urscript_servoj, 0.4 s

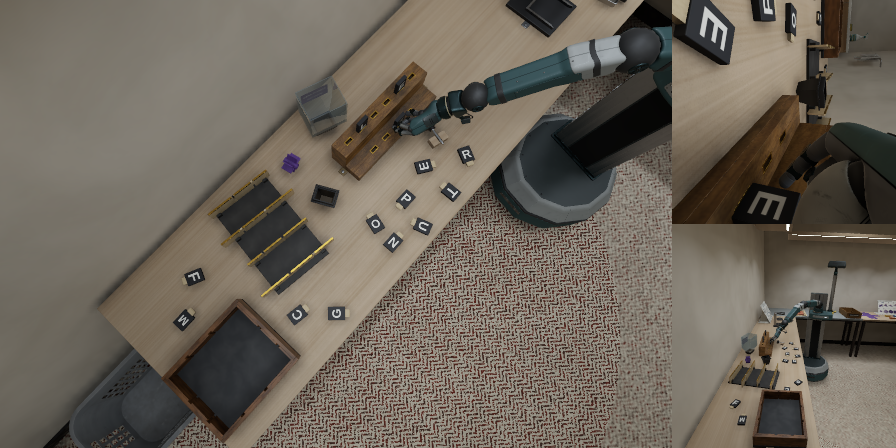R joints 32 77 46 1 -58, 753 -460 71, 13 -69 -71, 98 18 1, 32, tips 15 14 124, 15 78 125, 6 44 66. Torso joints 672. Base. Camera 1251 -145 1221, -11 -15 -98, -80 60 0
servoj([0.5613, 1.3516, 0.7982, 0.0221, -1.0163])
rq_move(171)
set_thumb([0.015, 0.014, 0.124])
set_index([0.015, 0.078, 0.125])
set_middle([0.006, 0.044, 0.066])
set_torso([0.672])
set_base([0.000, 0.000, 0.0000])

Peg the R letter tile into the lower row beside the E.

servoj([0.5653, 1.1656, 1.1049, -0.0993, -1.0191])
rq_move(153)
set_thumb([0.015, 0.010, 0.124])
set_index([0.015, 0.084, 0.125])
set_middle([0.006, 0.044, 0.074])
set_base([0.000, 0.000, 0.0001])
